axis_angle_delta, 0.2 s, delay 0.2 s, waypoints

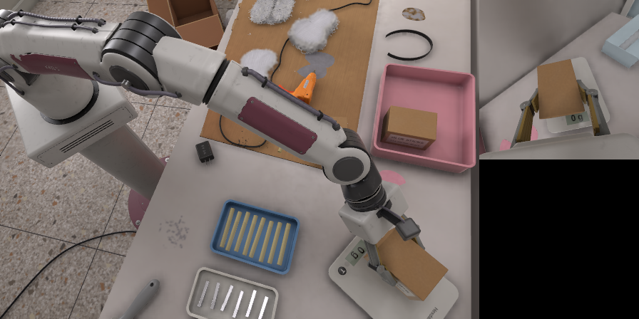R 443 -772 97, 12 -68 -72, -99 -16 0, 77. Camera 213 -686 721, 13 41 -90, 83 -54 -13

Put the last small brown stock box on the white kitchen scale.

position: 0.2 -0.6 -4.0; rotation: -0.91 -0.05 -0.40 0.7; gripper: 7.3
